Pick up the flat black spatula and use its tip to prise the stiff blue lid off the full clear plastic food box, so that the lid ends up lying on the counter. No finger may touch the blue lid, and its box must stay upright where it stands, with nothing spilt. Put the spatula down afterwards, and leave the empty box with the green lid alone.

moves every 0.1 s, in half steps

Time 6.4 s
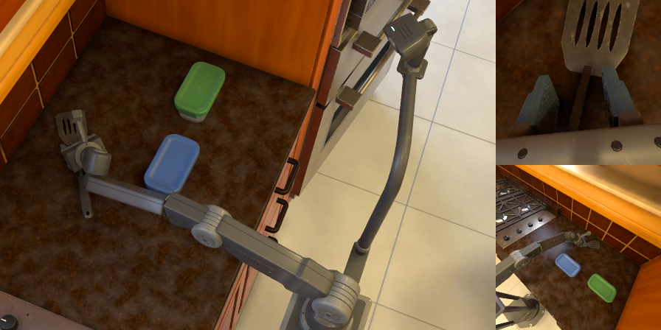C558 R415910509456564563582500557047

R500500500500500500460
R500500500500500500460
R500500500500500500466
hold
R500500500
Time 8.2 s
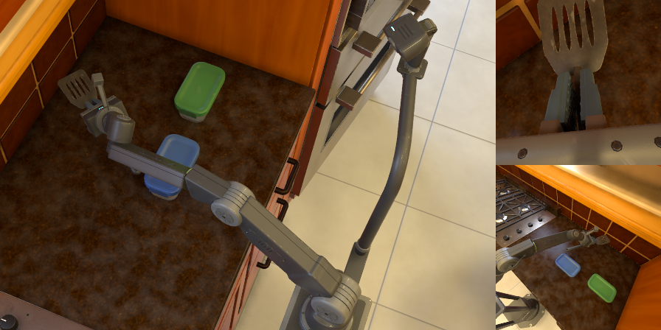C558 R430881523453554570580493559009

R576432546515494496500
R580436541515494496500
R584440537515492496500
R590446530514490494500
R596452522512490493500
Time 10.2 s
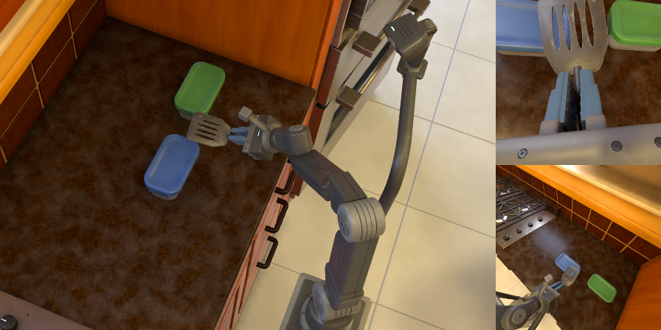C558 R519875495429560537523470593009

R535568415476476495500
R527574417473476496500
R515580432471478495500
R507584450470482494500
R500574473473488496500
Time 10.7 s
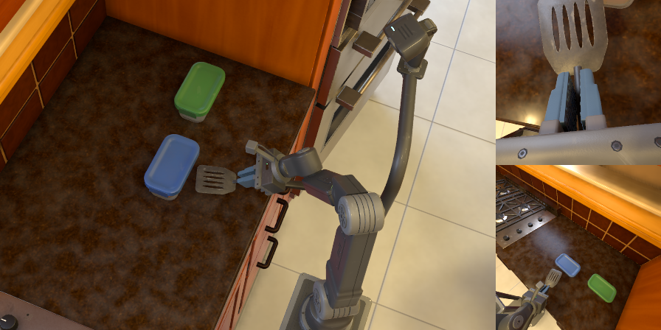C558 R524895478427568507505494600009

R496556489480494495500
R496530498
hold
R499500502500500500500
hold
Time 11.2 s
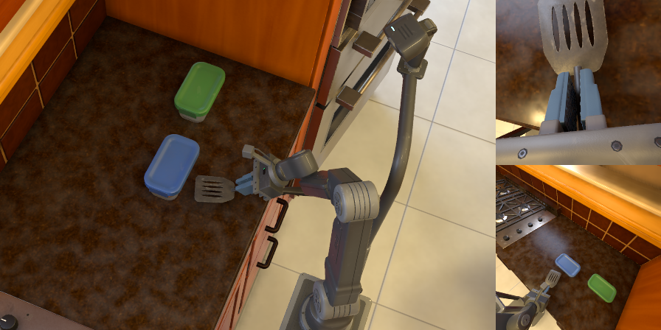C558 R523900477428570502503500600009

hold
R483500507
R468500516
R465500516
R475498510
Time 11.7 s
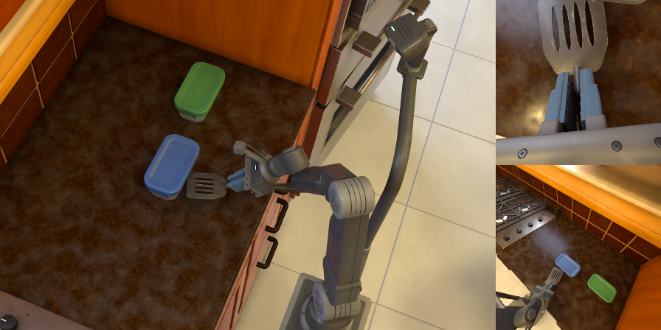C558 R518900480428570502503500600009

R487498505500500500500
hold
R499500502
hold
hold
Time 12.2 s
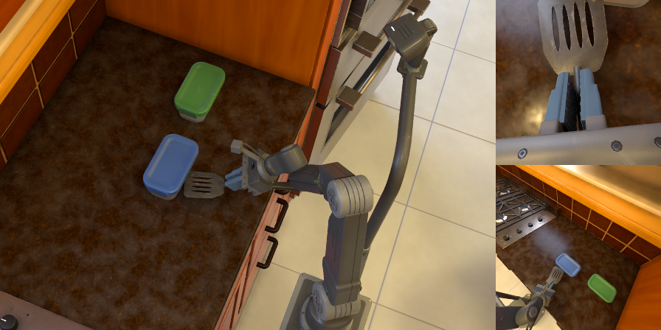C558 R517900480428570501502501600009

R505496498
R512492495
R511488496
R505486498
R502484501
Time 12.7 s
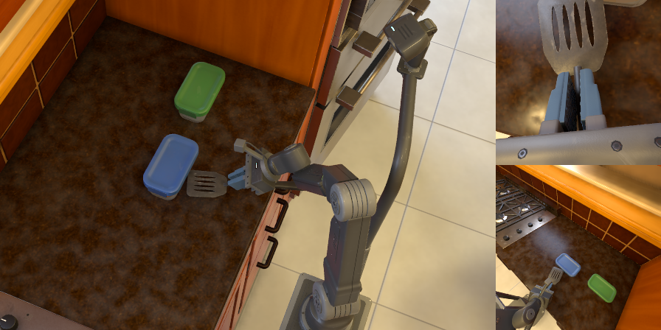C558 R518898479428570502503500600009

R500484500
R500480500
R500480500
R500486500
hold
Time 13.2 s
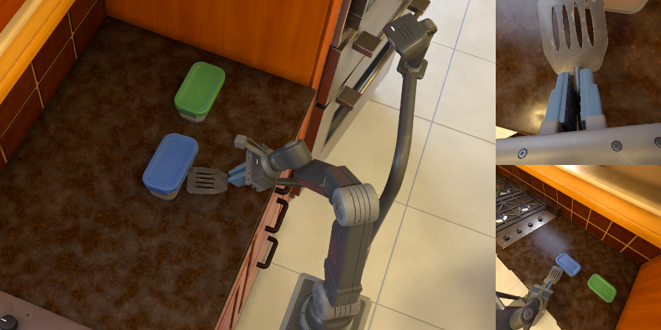C558 R518894479428570502503500600009

hold
hold
R491492505
R483484507
R479480507
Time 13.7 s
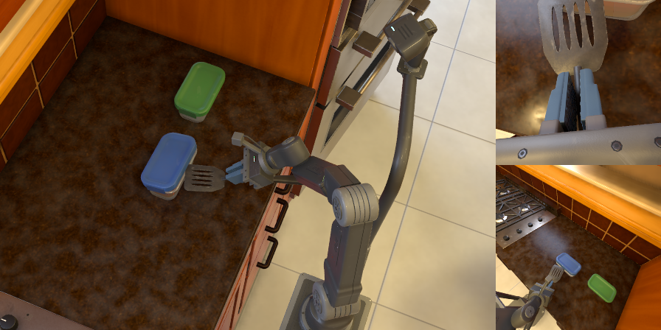C558 R516892480428570502503500600009

R478480509499500497500
R475484510
R472488511500498496500
R470494512
R472498511501500498500
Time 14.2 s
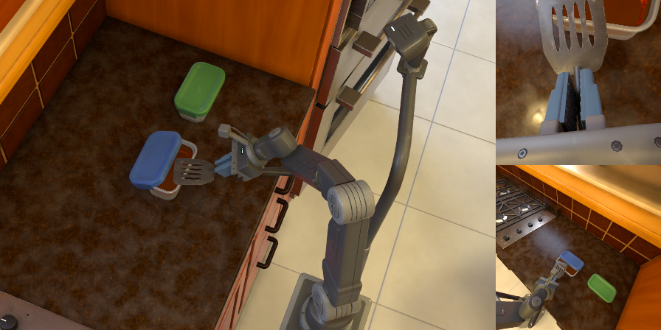C558 R509888483430572501502501600009

R481498506
hold
hold
hold
R486500506499500497500
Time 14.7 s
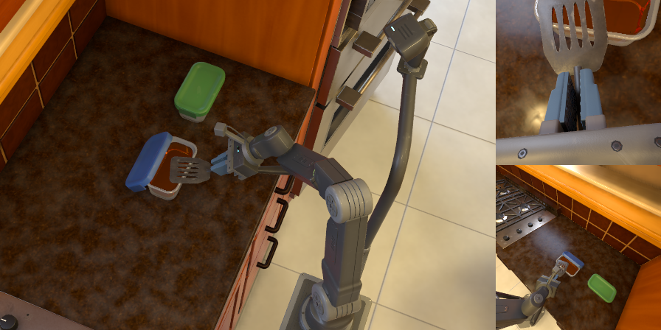C558 R507888484431572501502500600009

R470502512500500496500
R459504516
R456506517501500498500
R454510517499500497500
R454510517499500497500
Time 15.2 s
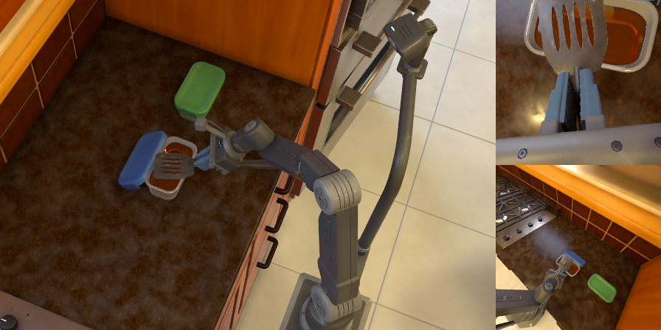C558 R496890488433574501502501600008

R458506517
R464502514501500498500
R479500507
hold
hold
hold
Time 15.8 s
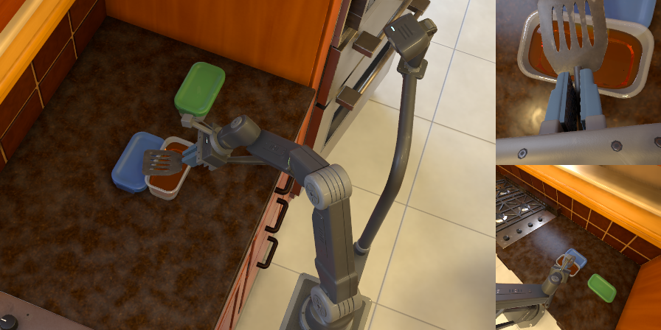C558 R490891490434575501502501600008

R491488482503492504500
R481478462505484507500
R473474438508476511500
R468476420507470512500
R469480409509466513500
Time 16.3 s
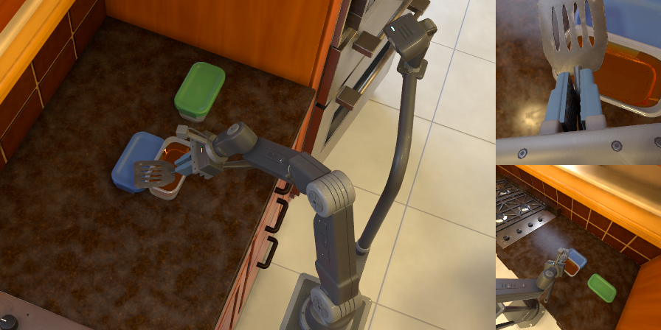C558 R485886479429570493486495599008

R472486406506464514500
R475504405505464513500
R476524408501464512500
R479556421496470505500
R485580439488478497500
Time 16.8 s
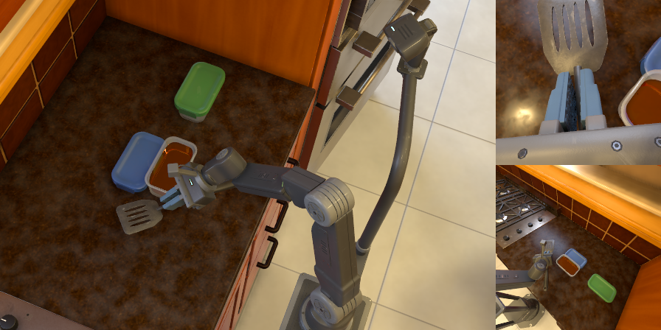C558 R478890455427563473457490590008

R494590462486488491500
R498584481487494489500
R501564494493498492500
R501540498
R500520500
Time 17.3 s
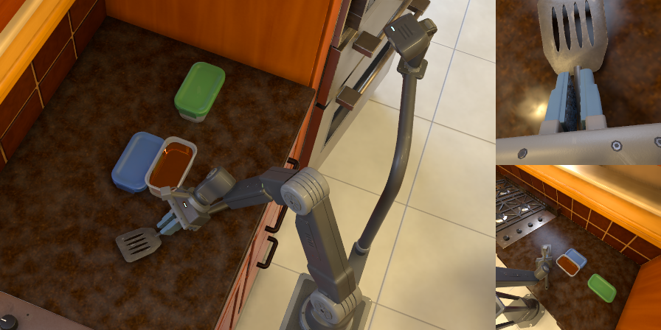C558 R477908449433564463451500587008

hold
hold
hold
R500498500500500500522
hold
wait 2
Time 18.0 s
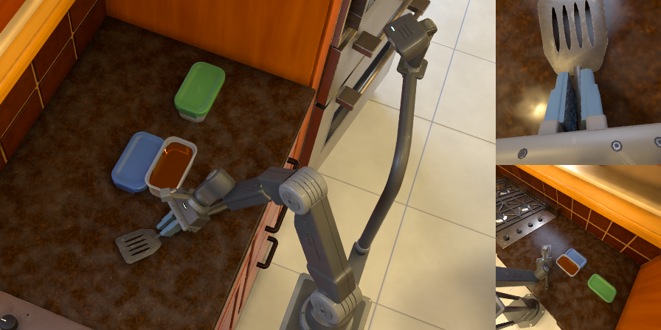C558 R477909449433564463452500587014

hold
hold
hold
hold
R502500501500500500506
R504484502
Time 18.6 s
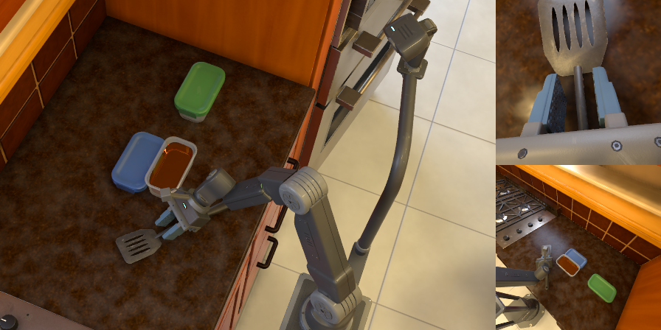C558 R477909450433565463452500587030

R509466504500500500519
R513446506
R515430510498500499518
R517426511
R516430508500500500507
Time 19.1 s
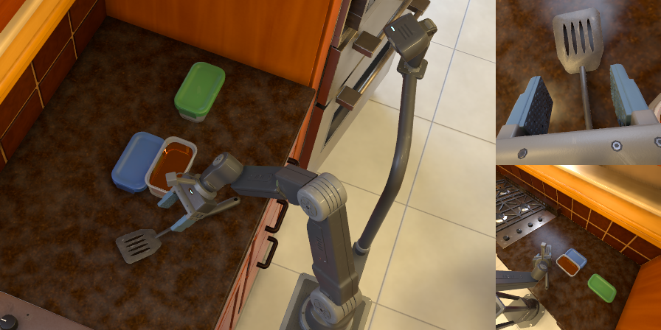C558 R481893452433565463452501588065

R513444506
R508458506
R505478504
R502492501
hold
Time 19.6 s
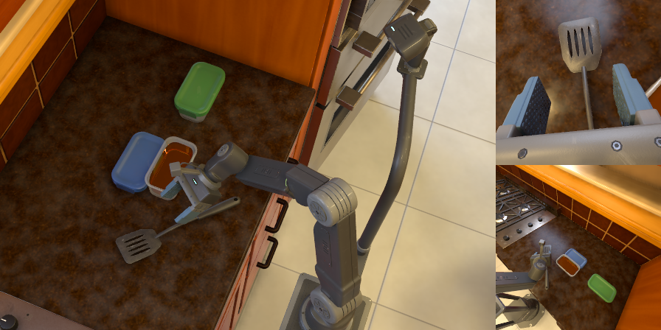C558 R482885453433565463452500588065

hold
hold
hold
hold
hold
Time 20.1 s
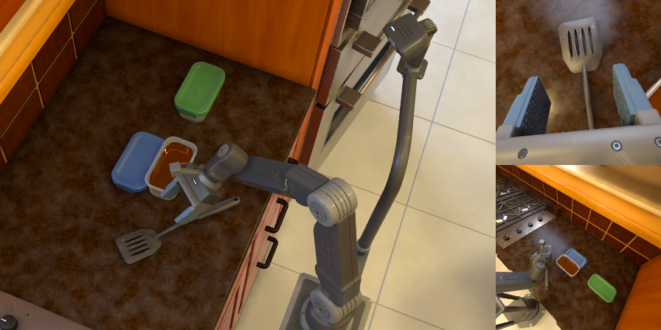C558 R482886452433565463452500588065

hold
